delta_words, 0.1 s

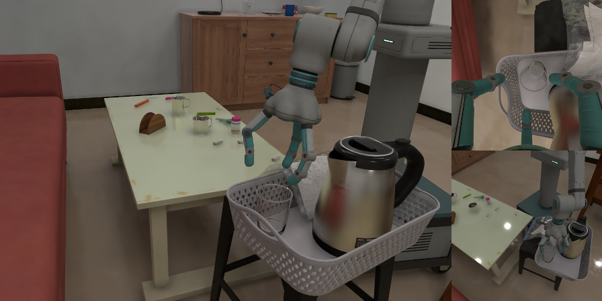R 127 354 748, -20 97 -11, 98 20 -5, 102, tips 0 -61 179, 53 31 179, -53 30 179. Camera 988, 1 39 92, 100 -3 0

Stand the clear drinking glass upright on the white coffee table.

R down 4 ccw 1 open 1t500500500i500500500m500500500
